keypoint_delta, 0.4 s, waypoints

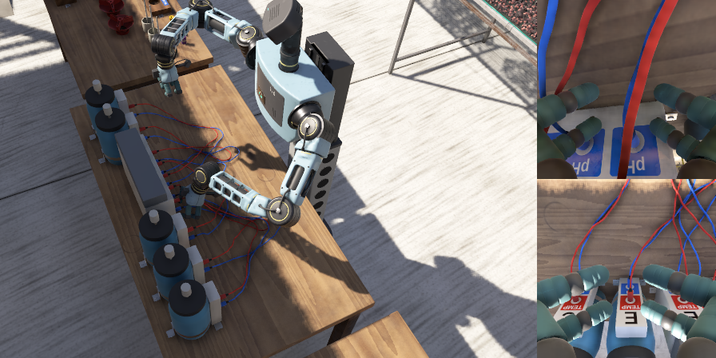R -303 1384 1427, 0 100 0, 45 0 -89, 25, tips 19 -21 109, 19 21 109, -19 21 109, -19 -21 109. L -226 1600 1040, -40 91 -10, 23 0 -97, 44, tips 19 30 114, 19 -30 114, -19 -31 115, -19 30 114. Base. Camera 1626, 4 80 60, 100 -5 0

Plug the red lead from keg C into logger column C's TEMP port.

R500500500497500504502500496t500500501i500500500m500500500r500500500 L522460504502499496499499505t500500500i500500500m500493498r500500500 B500500500
